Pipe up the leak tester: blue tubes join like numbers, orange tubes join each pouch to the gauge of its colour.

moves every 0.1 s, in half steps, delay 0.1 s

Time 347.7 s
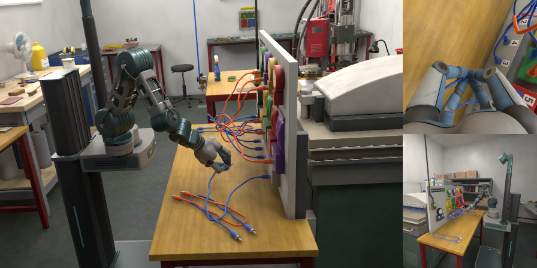C521 R513657576561570536579450464008t500481655i509500657m500507657r481500656e441551560

R590486506501552496500e533490565
R599482507501550496500e545490572
R590460507499544496500e531482572
R571440507499536498500e503476564
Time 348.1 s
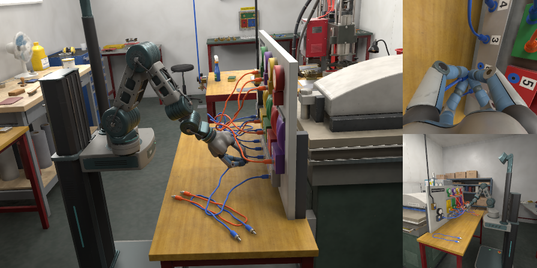C521 R531654576573568512558448437007t500481655i508500657m500507657r482500656e448548572

R541426504499524498500
R519430500499514503500
R508444500
R504462501t500531478
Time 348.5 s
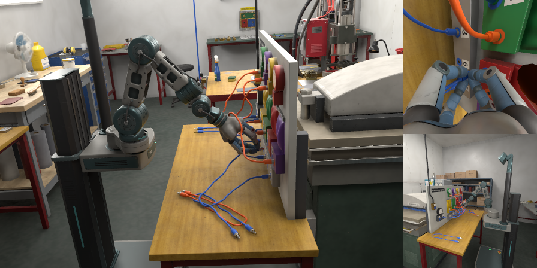C521 R541640577574567498545448427007t500481655i508500657m500507657r482500656e444544582

R504482501
R502494499
R500498500
hold
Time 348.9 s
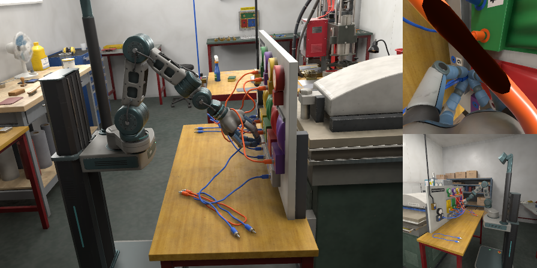C521 R542635577574567497545448427007t500481655i508500657m500507657r481500656e441543583

hold
R500500500500502500500
R504500501499504498500
R507502502501506496500
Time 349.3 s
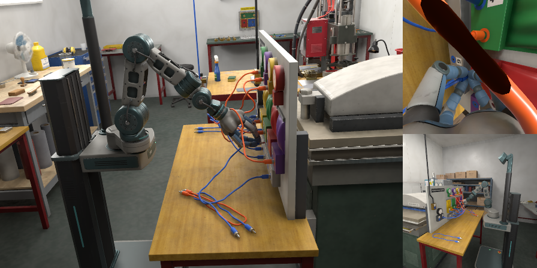C521 R542635577574567496544447427007t500481655i508500657m500507657r481500656e441543583

R511502501
R511502501499502498500
R512500498
R511498501
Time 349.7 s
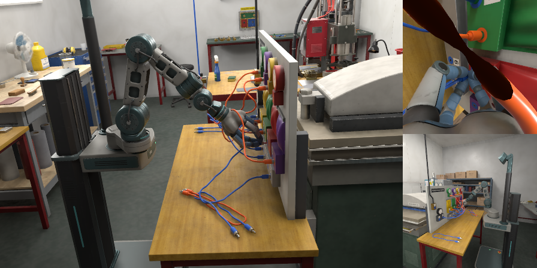C521 R544636577576565495541446426007t500481655i508500657m500507657r481500656e443543583

R510498499
R510498499
R515500500
R517500501
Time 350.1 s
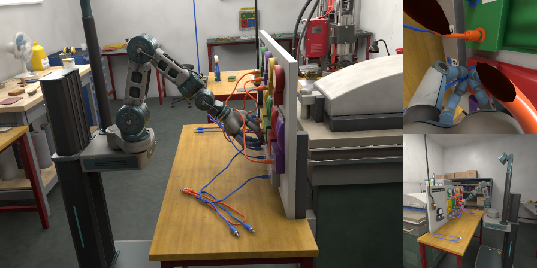C521 R546636576576565495541447426007t500482655i508500657m500507657r481500656e445543584

hold
hold
hold
R509496501
hold
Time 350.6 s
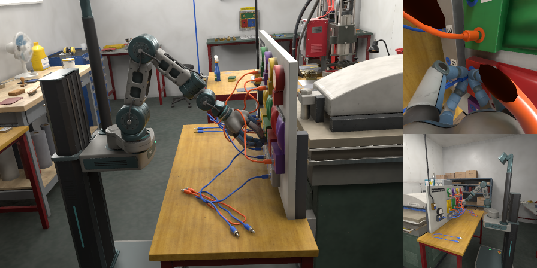C521 R547636576575565495541447426007t500482655i508500657m500507657r481500656e446543584

R511496501
R513496502
R517496501
R519498500
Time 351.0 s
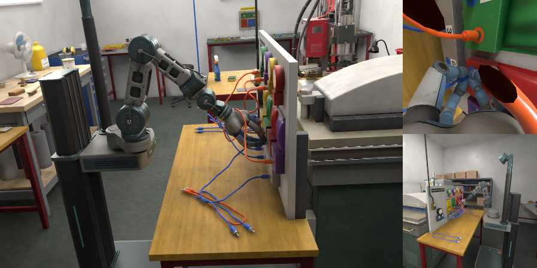C521 R547636576575566495541447426007t500482654i508500657m500507657r481500656e446543584

R521498502
R523498501
R525498500
R530498501
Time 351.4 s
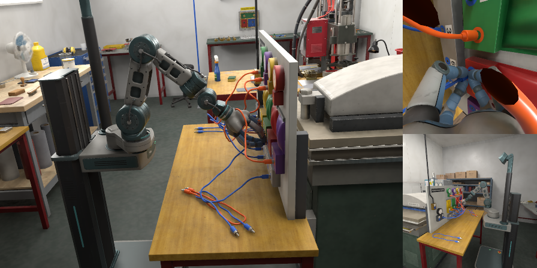C521 R548636576575566495541447426006t500482654i508500657m500507657r481500656e447544584

R525500500
R527500500
hold
R527500500
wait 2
R516500499
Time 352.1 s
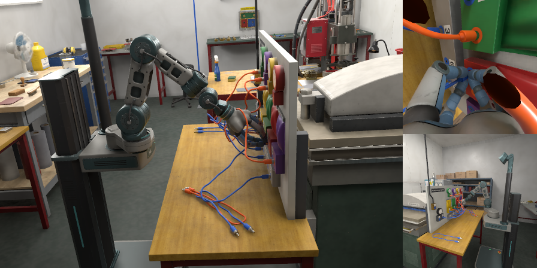C521 R548636576575566495542447426006t500482654i508500657m500507657r481500656e448544584

R506500500
R500500500
R498498501
R498498501
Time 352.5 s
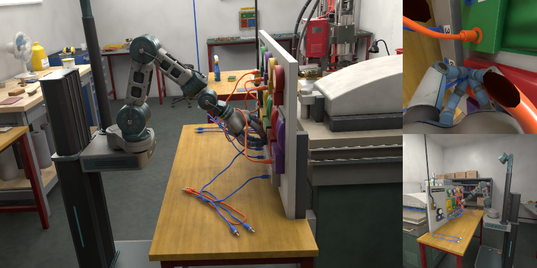C521 R548636576575565495541446426006t500482654i508500657m500507657r481500656e447544584

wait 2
R498500501t500528482i457500458m500458458r544500464
Rt500516492i476500480m500477480r528500482
Rt500501501i503500497m500505497r505500498
Rt500495503i514500501m500515501r496500501
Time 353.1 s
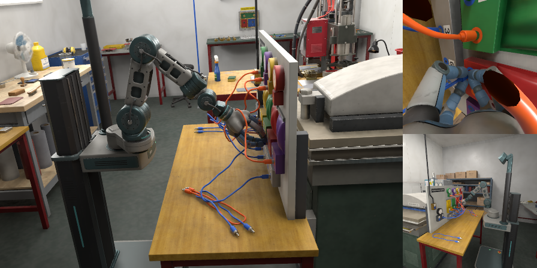C521 R548636576576565495541446426007t500482654i509500657m500508657r481500656e446543584

Ri516500502m500514502r496500501
Rt500496502i516500502
R494500500t500493501i518500501m500511501r493500500
R484496501t500493501i517500501m500510501
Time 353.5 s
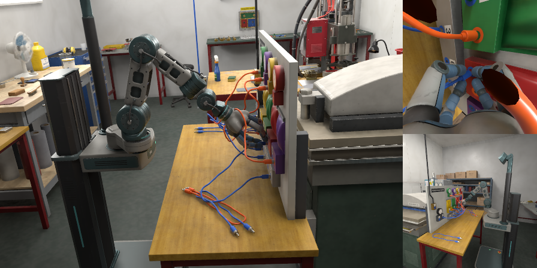C521 R547636576576565495541446426024t500476658i520500656m500520657r477500658e446543584

R463494503t500496500i514500502r496500500
R440494502t500500499i508500501m500502500r499500500
R418494500501500502500t500500499i505500500m500502500r499500500e423490488
R402496501i502500500m500501500e404494480
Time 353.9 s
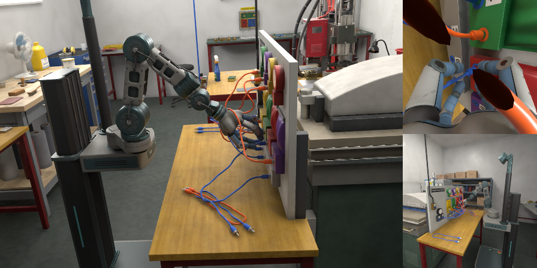C521 R540635577576565495541446426039t500471658i536500658m500529658r472500658e439542584

R390498497499492504500i500500501e392496477
R388498491500484506500i498500500e390498476
R390500482500476508500i496500500e395498478
R390502476499468509500i494500500e407502485
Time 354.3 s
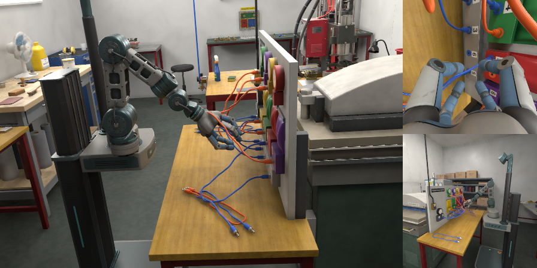C521 R515635575574567500548448430040t500470657i537500658m500530658r471500658e412541578

R401502477498464507500i494500500e426504490
R418502477499466504500i495500500e450506488
R432500477501470502500e466506485
R448500481503476501500e479504486
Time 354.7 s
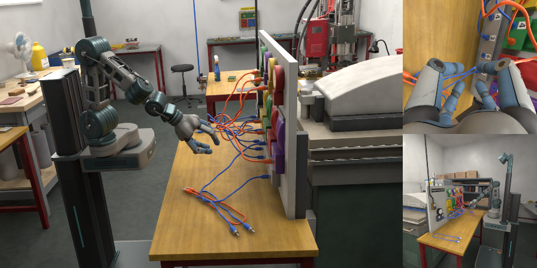C521 R497635572570570514563449442040t500470657i531500658m500530658r471500658e401541577

R467500487503484501500e490504488
R487502493
hold
R500500500500500500500
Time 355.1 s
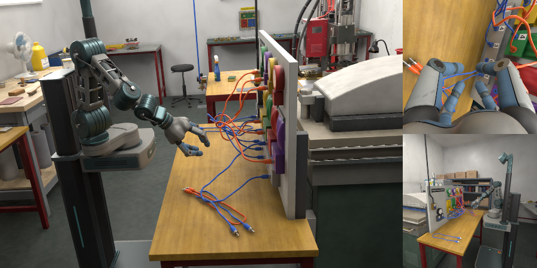C521 R489635569567570524570450450040t500470657i530500658m500530658r471500658e398542574

hold
hold
R500502500495492504500t500495500i505500500m500505500r495500500
R500504500488482508500
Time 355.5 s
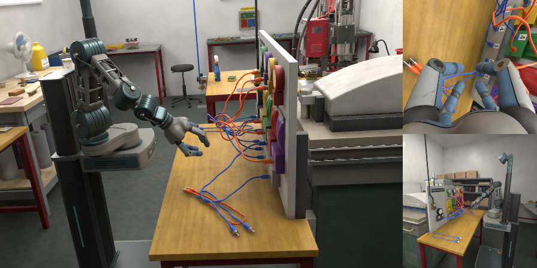C521 R489635569567571524571450450040t500470657i530500658m500530658r471500658e398542574

R501506502481470512500
R501506504478460515500
R501508504476454518500
R503508503478448517500
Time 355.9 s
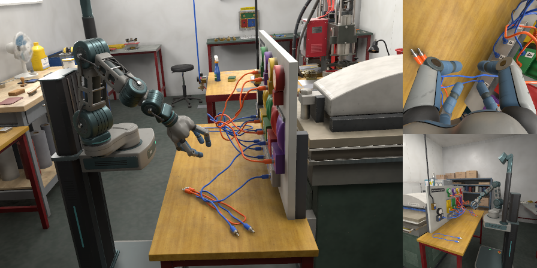C521 R489637570553580528584452476050t500466657i534500658m500534658r466500658e401542573

R503508503480446517500
R501510504483444518500
R501510504486442517500
R501510504490442516500
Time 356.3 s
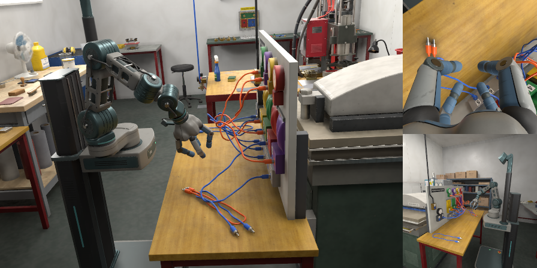C521 R488639571530589533591462518050t500465657i535500658m500534658r466500658e411544570

R501510504494442514500
R502510506498440513500
R502510506502440512500e569528474
R501512504506440513500e569534472
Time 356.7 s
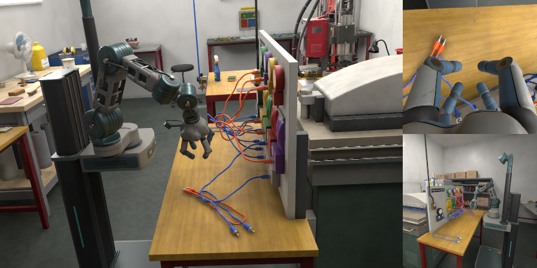C521 R488641572506592538577472557050t500465657i535500658m500535658r466500658e424547566

R501512504510440512500
R501512504512442511500
R502514506516444512500
R502518506520444511500
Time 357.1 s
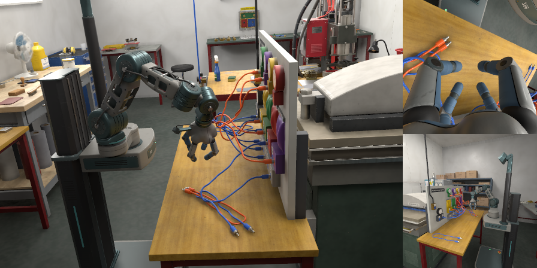C521 R487643573478588542544471585050t500465657i535500658m500535658r466500658e444556559

R501530504524446509500
R501542504524450509500
R499552504521462506500
R499558504516474505500
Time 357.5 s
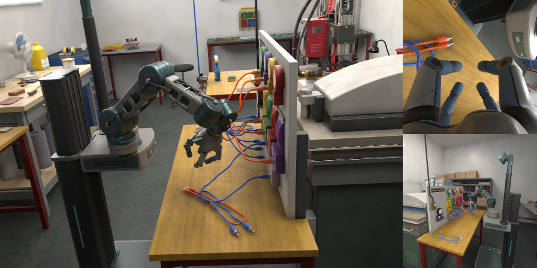C521 R487650573458580544517459590050t500465657i535500658m500535658r466500658e458564555

R498550501509486503500
R501536502504494501500
R501518502
hold
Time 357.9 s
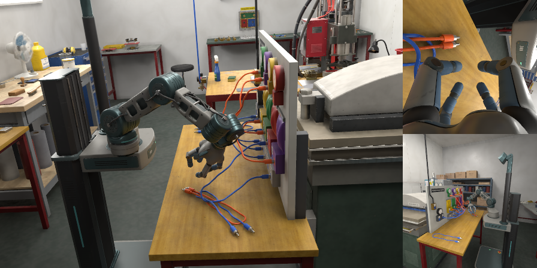C521 R486659574453576545509453588050t500465657i535500658m500535658r466500658e465573553

R499500498497500499500
hold
hold
hold
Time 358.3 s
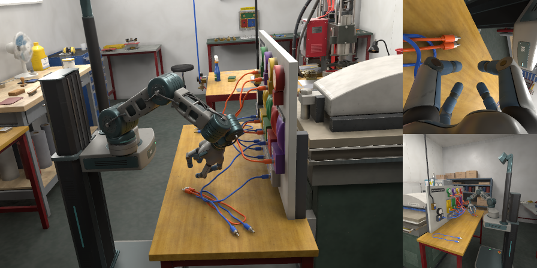C521 R486659574453576544509454588050t500465657i535500658m500535658r466500658e465574553

Re503490503
Re505478509
Re507468515
Re508458520
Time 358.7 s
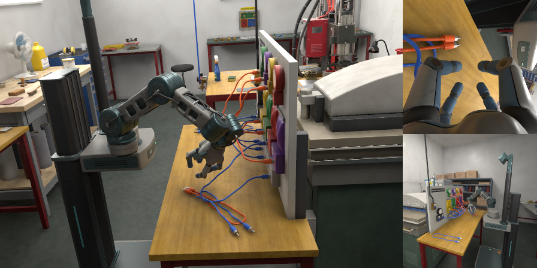C521 R486659574453576544509454588050t500465657i535500658m500535658r466500658e465573553

R496500501497500499500t500504499i494500498m500494498r506500498
R487502506494500494500t500516494i476500490m500476490r524500490e474460523
R474502504488500487500t500506498i490500497m500491497r509500497e445466524
R464504507482500483500t500517493i474500488m500474488r526500488
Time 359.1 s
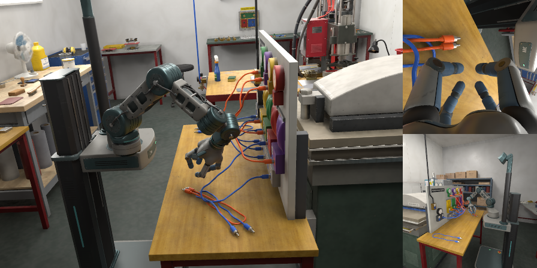C521 R485660574455579543508456590030t500474655i523500654m500523654r477500654e463566557

R461506510481500481500t500499502i501500502m500501502r499500502
R461506510481502481500t500494503i511500505m500511505r489500505
R463506507481502481500t500489505
R463508509481502481500t500493503r487500505
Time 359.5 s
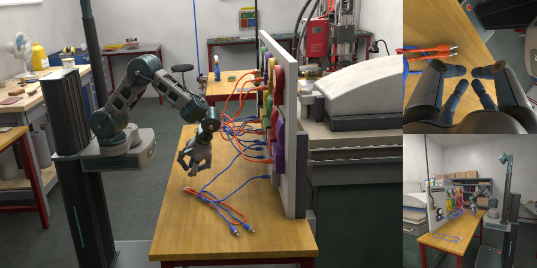C521 R477662576467589532504468595028t500474656i521500654m500521654r479500654e448559563

R461512510481500481500
R461514508481500481500m500502501
R468526506485502486500
R482542503491502492500
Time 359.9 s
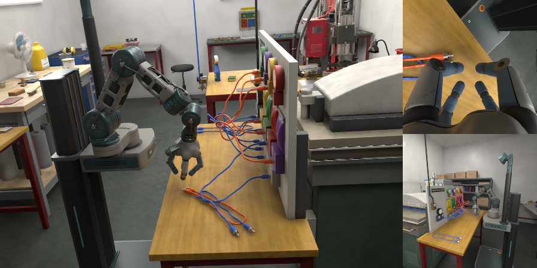C521 R469665577480596520501480598041t500470658i529500657m500530657r470500657e433552571

R496548501495500497500
R500540500
R501524497
R508510493
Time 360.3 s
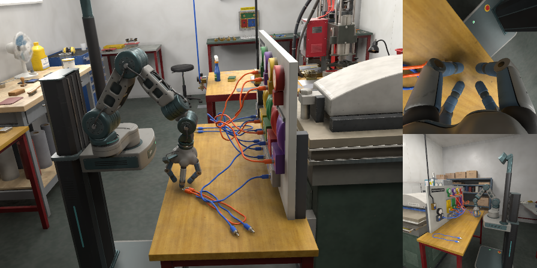C521 R468674577482597517501483599041t500470658i529500657m500530657r470500657e435553572

R516502491
R519500492503500501500
R524500495506500505500
R530498497509500508500e529522485
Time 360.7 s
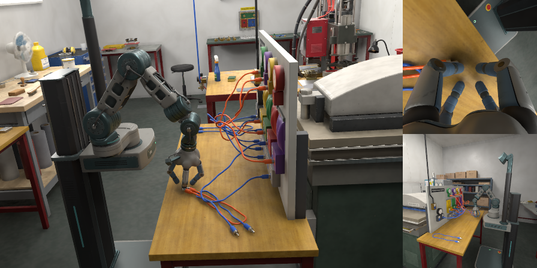C521 R471674575482597518501482598040t500471657i529500657m500530657r470500657e438555570

R543498503512506511500t500498500i501500500m500501500r499500500
R551498509518514517500
R562498512526526521500t500497500i502500500r498500500
R568496508530538522500m500501500r499500500
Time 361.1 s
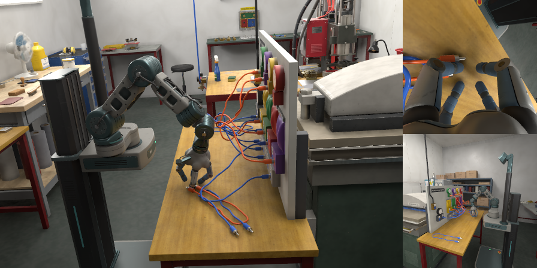C521 R480673577473592529510472596042t500469657i530500657m500531657r470500657e447560566

R563496499533548519500
R555498487535554518500
R542498479534554515500
R527500473528550508500
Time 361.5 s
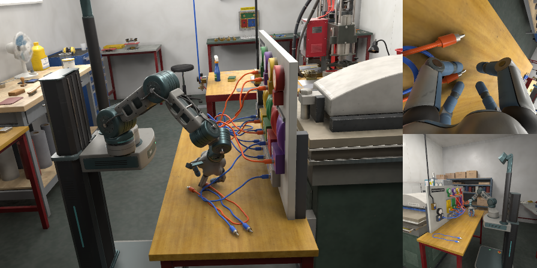C521 R493672577476578558545456578045t500468657i531500657m500531658r469500657e461572552

R514500477518538503500
Rt500501500
R501500497
Rr499500500
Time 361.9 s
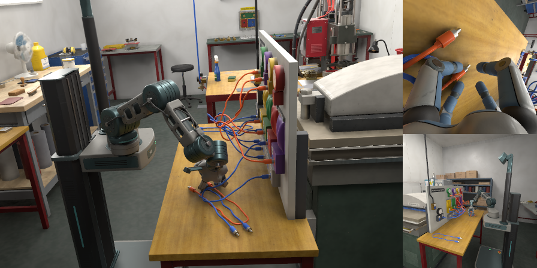C521 R496672574488571569561450562044t500468657i531500657m500531658r469500657e462577543

hold
R499500498
hold
R499500498503498501500
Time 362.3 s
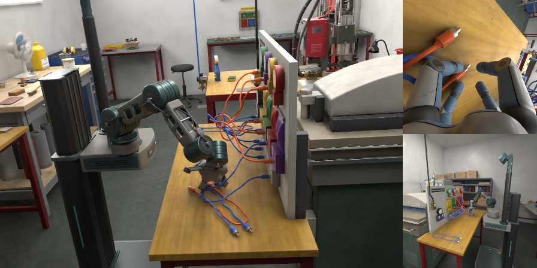C521 R496672574488571569561450562044t500469657i531500657m500531658r468500657e461577543

R499500496500490500500
R499502496500482500500
R499502496500476500500
R500502494500474500500
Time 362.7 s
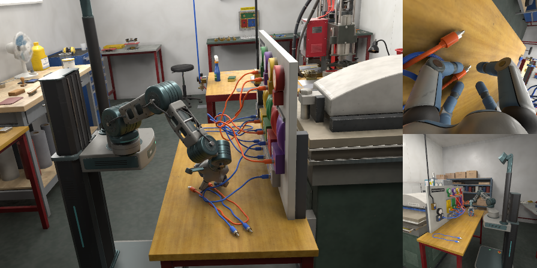C521 R495672573481571568555450567044t500469657i531500657m500531658r468500657e463578543

R500502494500472500500r500500501
R499502496503474501500
R499502496503476501500
R499502498503482501500
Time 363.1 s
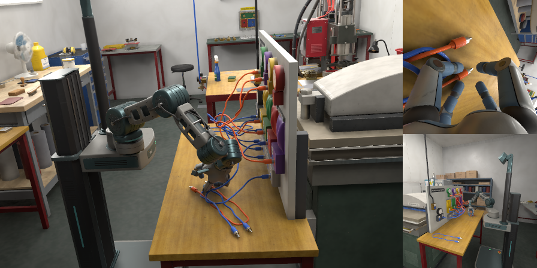C521 R495672572469571564541450576043t500469657i531500657m500531658r470500657e469582544

R499502498501490502500
R500504500t500504500i496500500m500495500r505500500
R500506500
R500508500500500500500t500504500m500495500r505500500
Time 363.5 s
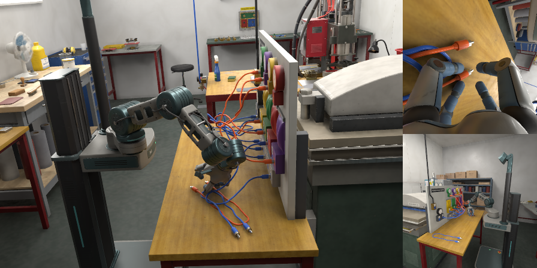C521 R495673571464570562536450578039t500472657i530500657m500530658r472500657e472584545

R501508502t500504500i496500500m500495500r505500500
R501510502t500503501i496500500m500495500r504500500
Rt500502501i496500500m500495500r504500500
Rt500496501i496500500m500495500r498500501
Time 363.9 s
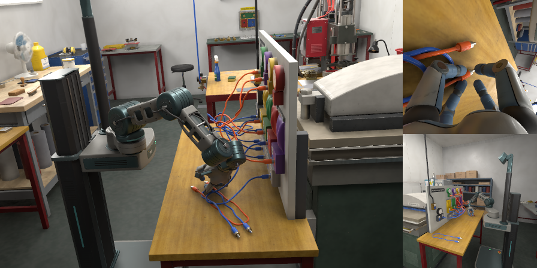C521 R495674571464570562536450579027t500478656i525500657m500524658r479500657e472585545

Ri496500501m500495500
Ri496500500m500495500
Ri496500500m500495500
Ri495500500m500495500
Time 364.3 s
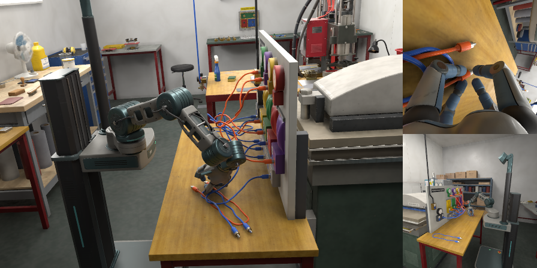C521 R495674571464570561536450579022t500477656i521500658m500518658r479500657e472585545

Ri495500500m500495500
Ri495500500m500495500
Ri495500500m500495500
R501504502i495500500m500495500
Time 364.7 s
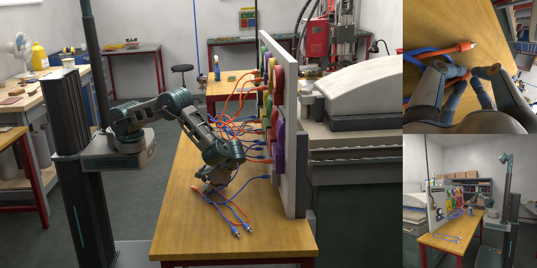C521 R495674571464570561536450579016t500477656i516500657m500513658r479500657e472585545

Ri495500500m500495500
R501502502i495500500m500494500
Ri494500500m500494500
Ri493500499m500493499
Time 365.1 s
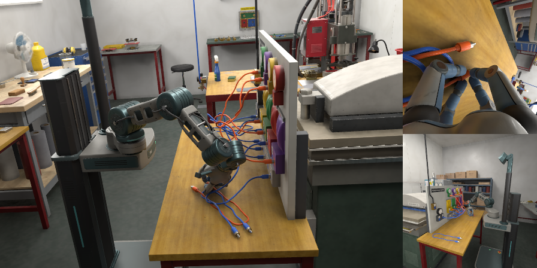C521 R495673571464570561536450579014t500477656i513500659m500509659r478500657e472585545

Ri492500498m500492498
Ri490500498
Rt500500501i489500495m500489495r503500499
Rt500514493i468500478m500468477r525500486
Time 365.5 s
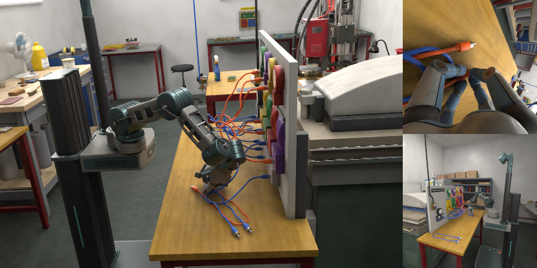C521 R495673571464570562536450578013t500477656i511500661m500509661r478500657e472585545

Rt500527484i452500457m500451456r542500469
Rt500532478i447500445m500446444r547500460
Rt500526484i453500456m500452455r539500470
Rt500525485i453500458m500454457r537500472
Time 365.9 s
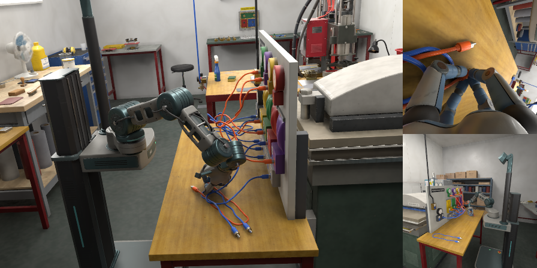C521 R495674571464570562536450578007t500479655i510500660m500506659r484500655e472585545

R500500500t500523486i455500460m500456460r534500474
Rt500527483i452500454m500452453r538500469
Ri451500453m500452452r539500468
Rt500525485i454500458m500455458r536500472
Rt500516492i471500476m500473477r523500485
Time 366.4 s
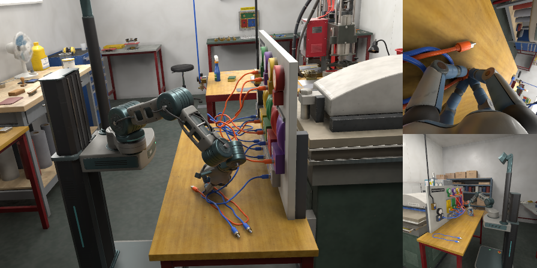C521 R495674571464570562536450578007t500479655i510500660m500506659r484500655e472585545

Rt500503500i499500493m500503494r503500498
Rt500497503i514500498m500518499r492500503
Rt500497502i514500499m500518500r490500503
Rt500497502r491500503
